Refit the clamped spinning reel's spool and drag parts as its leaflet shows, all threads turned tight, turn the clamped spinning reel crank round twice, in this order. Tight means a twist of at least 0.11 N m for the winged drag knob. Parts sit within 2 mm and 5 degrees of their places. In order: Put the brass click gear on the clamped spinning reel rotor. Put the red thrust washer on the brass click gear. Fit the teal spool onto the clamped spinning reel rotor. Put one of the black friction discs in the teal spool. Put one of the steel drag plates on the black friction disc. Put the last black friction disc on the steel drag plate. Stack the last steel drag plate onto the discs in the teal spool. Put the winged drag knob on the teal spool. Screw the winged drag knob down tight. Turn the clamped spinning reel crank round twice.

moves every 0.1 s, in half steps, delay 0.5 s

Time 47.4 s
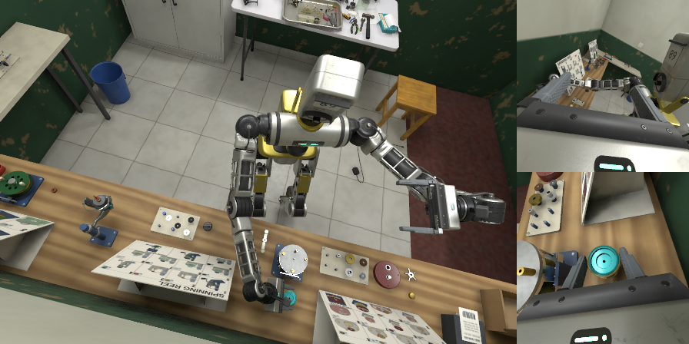C563 R564776251573568489485500401058e510738327 L611654305402515509506481598110e676705341

R501476506500502500500
R502450508500504500500
R500424514500508500500e482514510
R496408518500512500500
R486400522500516500500
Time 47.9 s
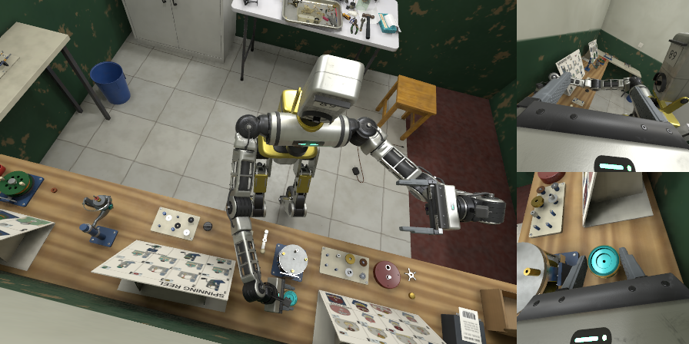C563 R564775251573568489485500401058e510737327 L611654305402515509506481598110e676705341

R474400526500518500500
R456408532501524498500
R442420537501528498500e452512520
R425438540501530498500e447516528
R412454539500532500500e443516535
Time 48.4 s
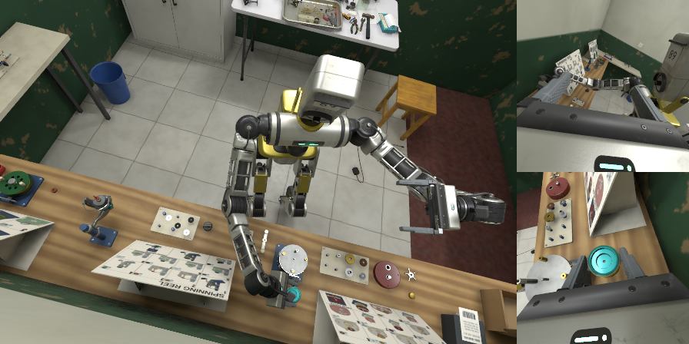C563 R563755255571568482476500403058e504740330 L611654305402515509506481598110e676705341

R402472540502534501500
R399484540502534501500
R397490539500534500500
R396492538501534498500e445518558
R394496537501534498500e449514558
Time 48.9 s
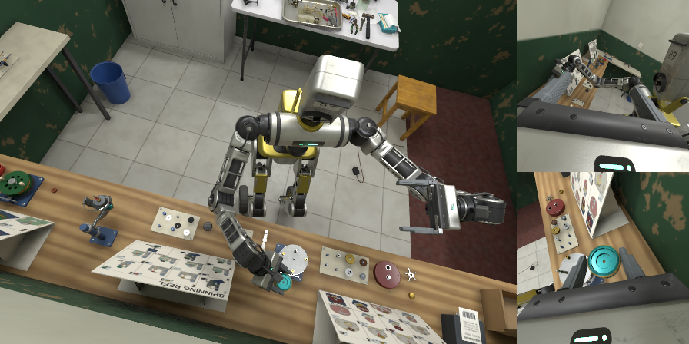C563 R545735264564568464451500413058e490743336 L611654305402515509506481598110e676705341

R394496537500534500500e450510561
R393496539500536500500e453506563
R392496541502536501500e459504562
R392496541502534501500e464504560
R393496539500534500500e471504557
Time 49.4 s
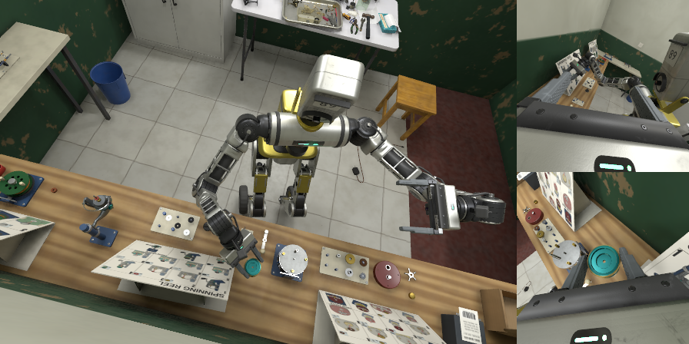C563 R518732275550568446426500432058e473748351 L611655305402515509506481598110e676705341

R392496541500536500500e477504556
R392494541502536501500e482504550
R391494542502534501500e487504544
R391496542500534500500e488504545
R390498544500536500500e479492555
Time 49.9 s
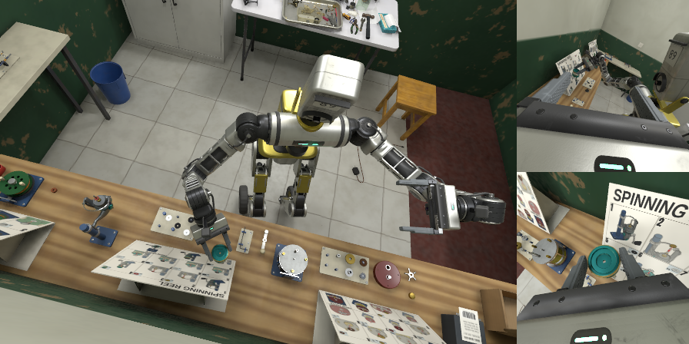C563 R490731286530568433409500459058e463749367 L611655305402515509506481598110e676705341

R390496544502536501500e480490551
R390494544502536501500
R391494542500536500500
R391496545500536500500
R391496545500536500500
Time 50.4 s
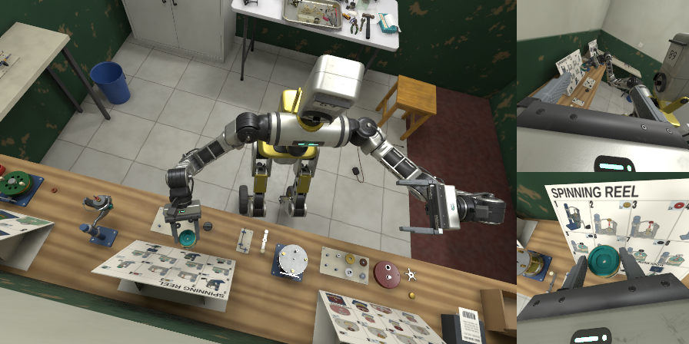C563 R461729297507568427400500490058e459750380 L611654305402515509506481598110e676705341

R390496547500534500500
R390496547500534500500
R392496548502536501500
R393494546502536501500e491486504
R394494549500536500500e490484501
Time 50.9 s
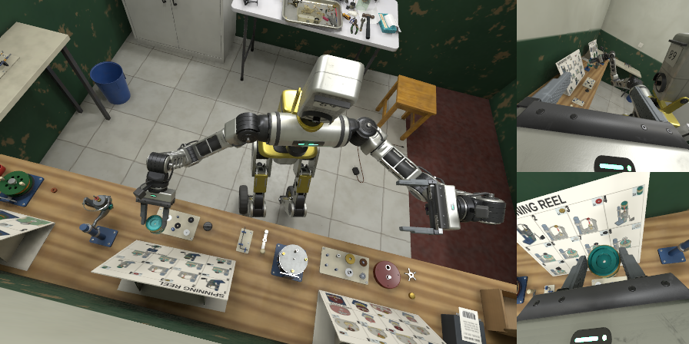C563 R433727309484568428403500523058e456748388 L611654305402515509506481598110e676705341

R394496549500536500500e487482501
R394496549500536500500
R397498547500534500500
R412504542502528501500
R432514533502522501500
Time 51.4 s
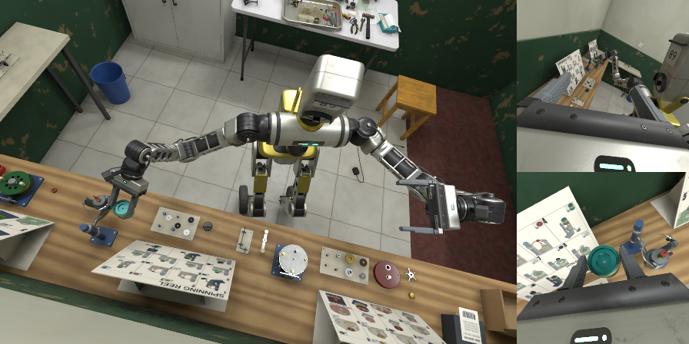C563 R404725321462568437415500552058e454745390 L611654305402515509506481598110e676705341

R461528518500514500500
R484540507
R497538501
R500528500
hold
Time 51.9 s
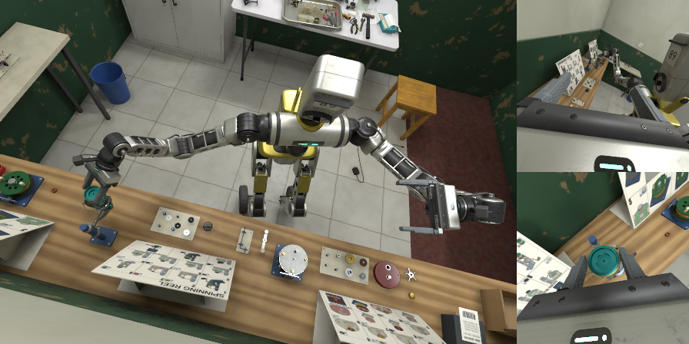C563 R380726332447568450432500573058e450739391 L611654305402515508506481598110e676705341

hold
R500500500
hold
hold
R500502500
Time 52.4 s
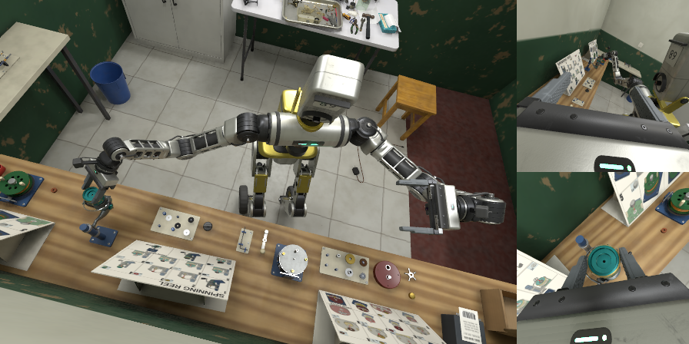C563 R378734333446568451434501575058e453743391 L611654305402515509506481598110e676705341

R500504500
R500508500
R500508500
hold
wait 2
R500512500
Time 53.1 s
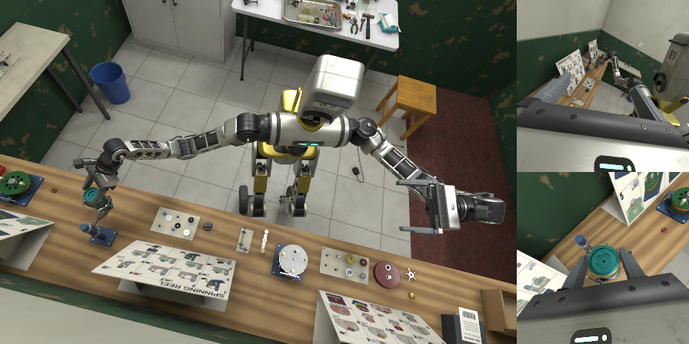C563 R378734333446568451434501575058e453744392 L611654305402515509506481598110e676705341

R502524501
R500526500
R500518500
R500510500
hold
hold
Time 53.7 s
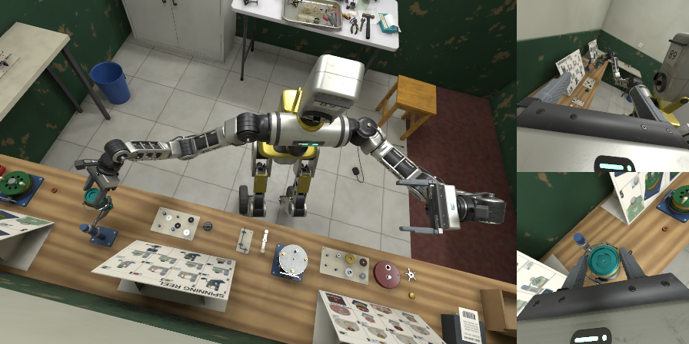C563 R378738333446568451434501575058e454746392 L611654305402515509506481598110e676705341

R500504500500500500512
hold
hold
hold
hold
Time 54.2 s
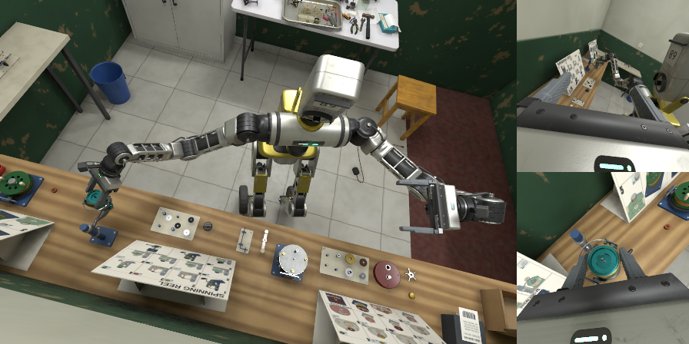C563 R378740333445568451434500575058e455747393 L611654305402515509506481598110e676705341

hold
R515486510
R527474517
R520480513e499498516
R507494504e493488526
Re490484534
Re489480536
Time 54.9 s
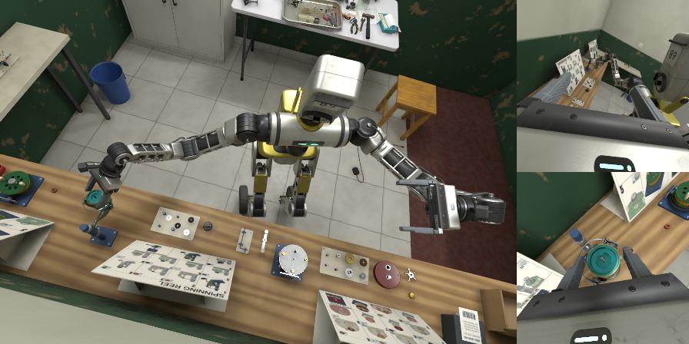C563 R378740333445568451434500575070e455747393 L611654305402515509506481598110e676705341

Re489478536
R521500501500498500470e498488541
R558502501499494502500e515512540
R588510499498490503500
R600522492496488502500
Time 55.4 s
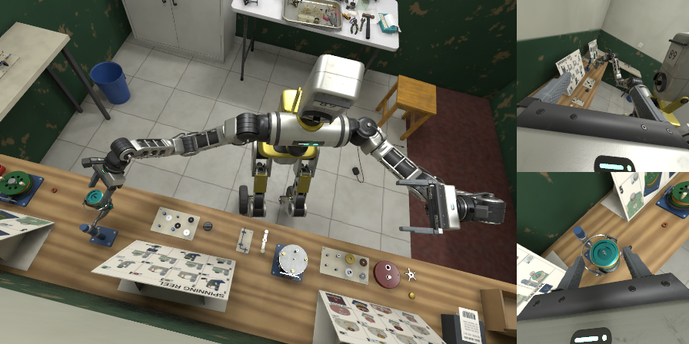C563 R382737336445568451434500575070e454745400 L611655305402515509506481598110e676705341

R601534490497488501500
R599544489497486501500
R595550489497484501500
R590556488497482501500
R587560489499482502500
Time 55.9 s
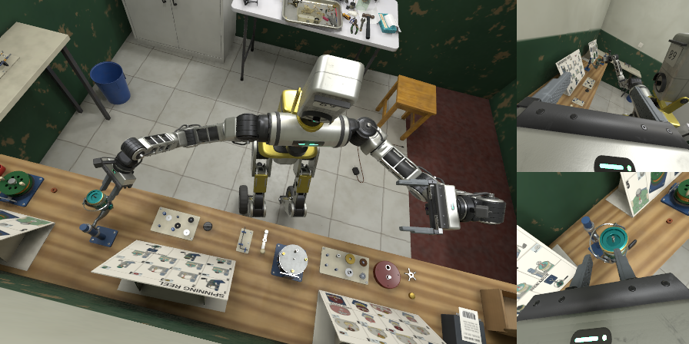C563 R395738335447566448430500571040e459749410 L611654305402515509506481598110e676705341

R589562490499482502500e576540522
R589562490497482501500e581536522
R587560489497482501500e576524529
R587560489499482502500e573514534
R589560490497482501500e574508532
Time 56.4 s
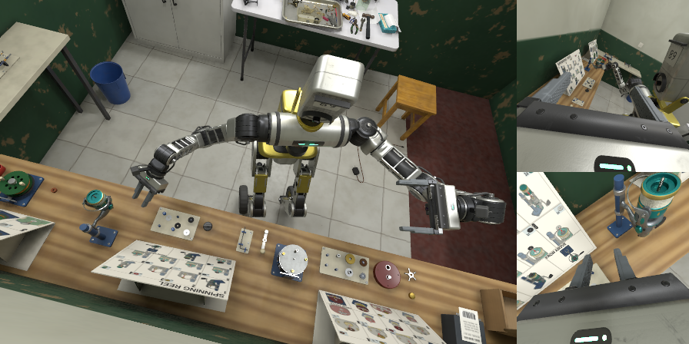C563 R420751333453564439421501561040e475760418 L611654305402516509506481598110e676705341

R586558490498482499500e572504531
R581554492497484501500e566500527
R561550489499488502500e552500519
R535550486500492500500
R512542484
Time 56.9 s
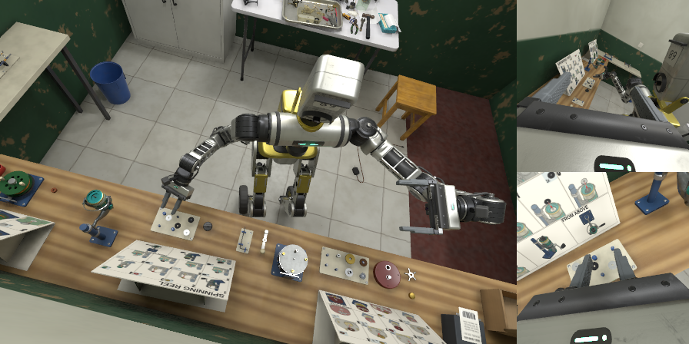C563 R444767330463563431412500548040e496766426 L611654305402516509506481598110e676705341

R502532489
R499518497500498500500
R500508500
hold
hold
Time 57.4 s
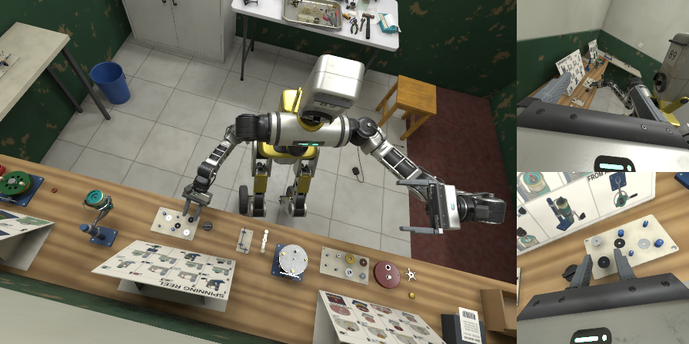C563 R460781327470562427407500538040e507767429 L611654305402515509506481598110e676705341

hold
hold
hold
hold
R497498501
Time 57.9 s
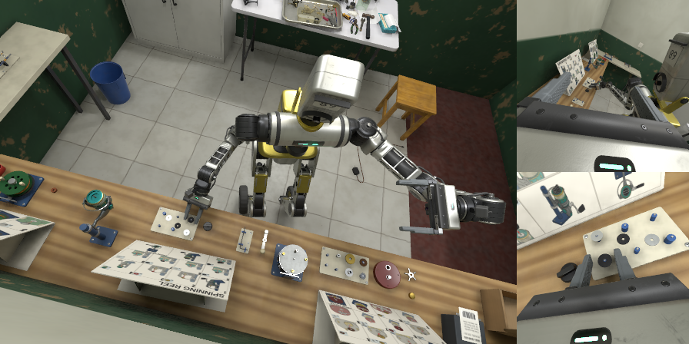C563 R460784326471562427407500537040e507767429 L611654305402515509506481598110e676705341

R497498501500500500482
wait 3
R499498502500500500497
R499490502
R500480500
R501474498
R500476500
R500486500
hold
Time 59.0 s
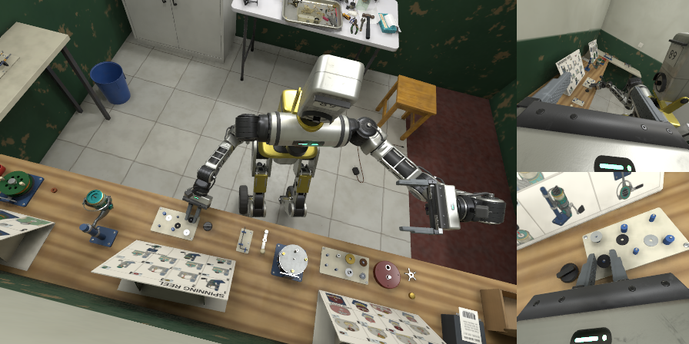C563 R459784326471562427407500537025e507767429 L611654305402515509506481598110e676705341

hold
R500500500
R497498501500502500500
R480486502500504500500
R460470503500508500500
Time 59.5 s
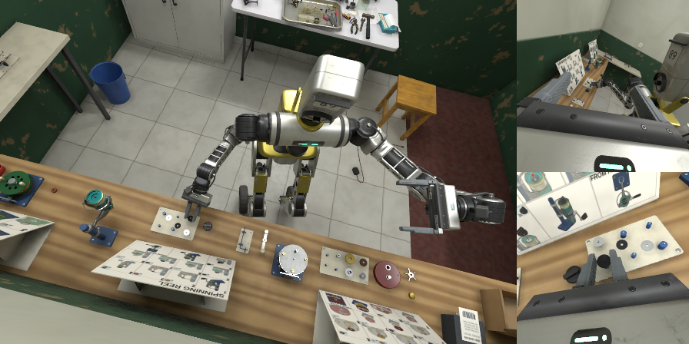C563 R459779326471562427407500537025e505767429 L611654305402515509506481598110e676705341

R437454506500512500500
R419442508500516500500
R411438510500516500500
R409436509500518500500
R409434509500518500500
R409434509502518501500
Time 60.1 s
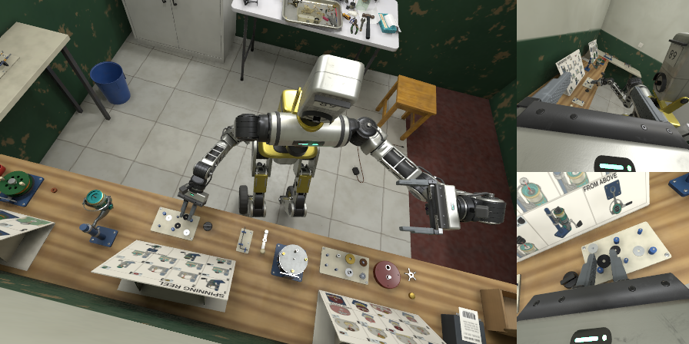C563 R452773327467562428409500542025e499767426 L611654305402515509506481598110e676705341

R409434509501518503500
R409434509499518502500
R409436509500518500500
R408438508500516500500
R404444510500516500500
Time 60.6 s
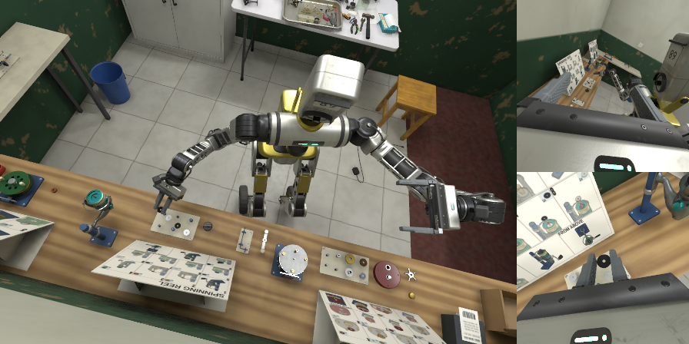C563 R427756329457562435417500556025e480764416 L611654305402515509506481598110e676705341

R401452511499516502500
R402462509499514502500
R408470508501512503500
R422486508502508501500
R440502505500506500500
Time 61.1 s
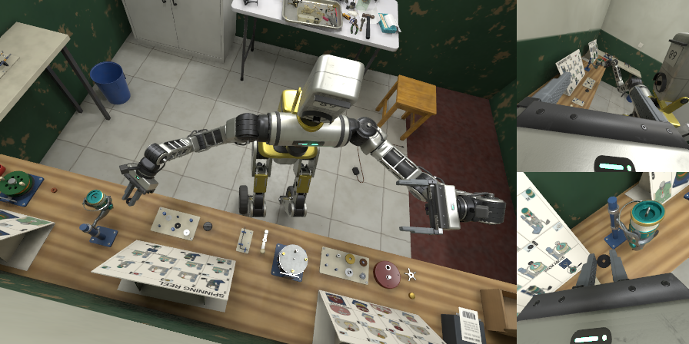C563 R402739332447562442426501568025e462753407 L611654305402515508506481598110e676705341

R464516501499504502500
R483520497
hold
R500506500
hold
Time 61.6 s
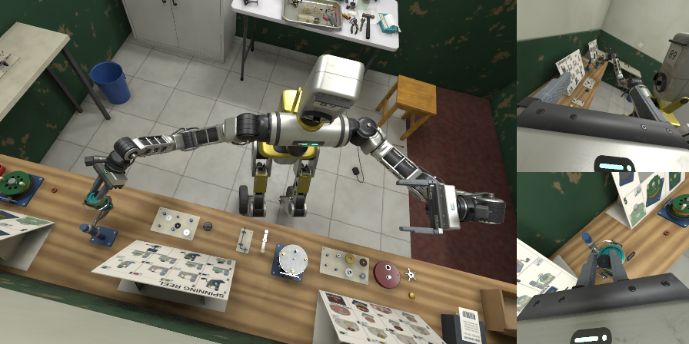C563 R380733333442562447433501574025e453743402 L611654305402515508506481598110e676705341

hold
hold
R500502500
R500504500
R500506500
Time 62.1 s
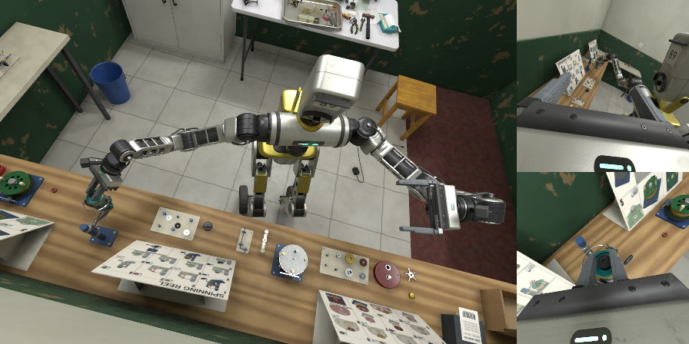C563 R378736333441561447434500575025e454744402 L611654305402515509506481598110e676705341

R500508500
hold
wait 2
R500500500500500500510
R500500500500500500509
hold
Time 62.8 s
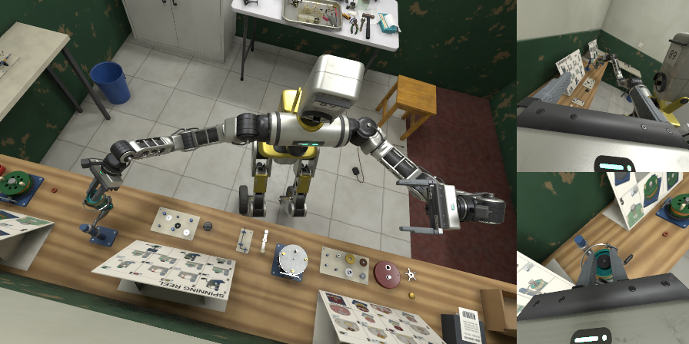C563 R378737333441561448434500575025e454745402 L611654305402515509506481598110e676705341

hold
hold
hold
R514486509
R533476516500498500506
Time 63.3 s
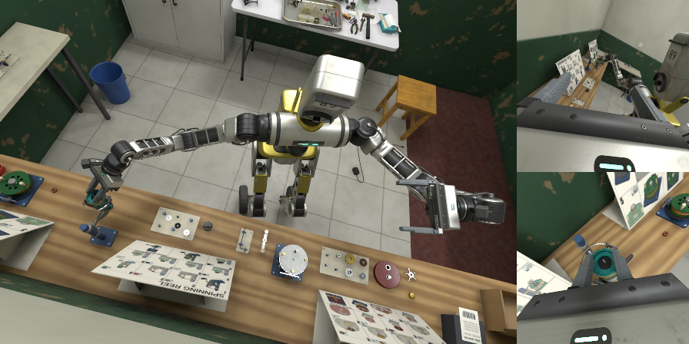C563 R378737333441561448434500575034e454745402 L611654305402515509506481598110e676705341

R560490507500494500500
R581512492501490498500
R594528479501486498500
R595536472500484500500
R594544471500484500500
R594546471500484500500
R594548471501482498500
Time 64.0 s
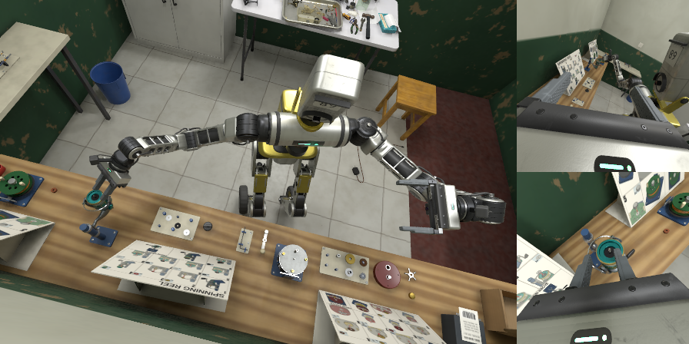C563 R390735334443561445431500572040e458749405 L611654305402515509506481598110e676705341

R591552472501482498500
R588556473498480499500
R585558473498480499500
R584562475500480500500
R583564474500480500500
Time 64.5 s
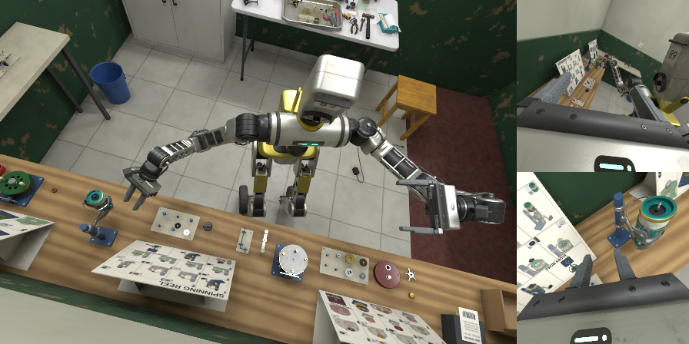C563 R415746327451562438421500561040e469758410 L611654305402516509506481598110e676705341

R581566476500480500500
R580564477500480500500
R578562478500480500500
R568558479501482498500
R543554480501488498500
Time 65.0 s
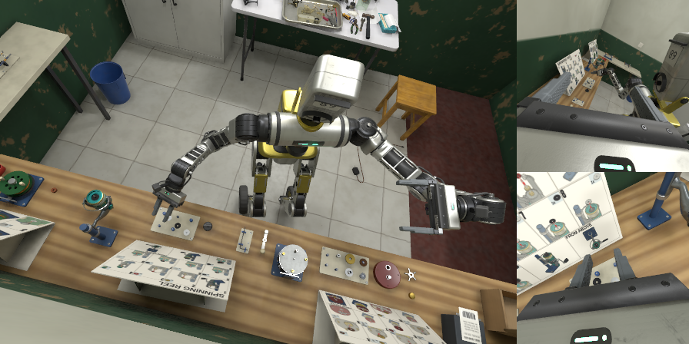C563 R438763320463561430411500546040e482765416 L611654305402516509506481598110e676705341

R520546479
R505536484
R500524493
hold
R499504502
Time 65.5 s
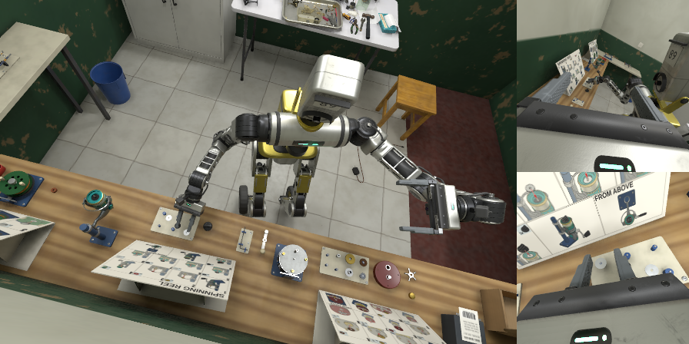C563 R456779315475562426405500532040e493768420 L611654305402515509506481598110e676705341

hold
hold
R500500500
hold
hold
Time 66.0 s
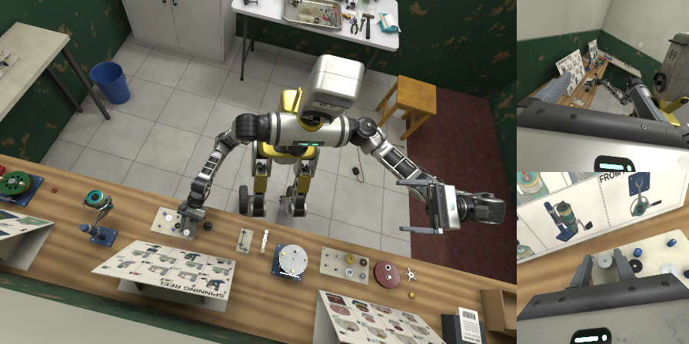C563 R457784312475562425405500531040e495769419 L611654305402515509506481598110e676705341

hold
R497500501500500500482
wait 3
R500498500
R500488500500500500496
R500478500
R500474500
R500476500
R500486500
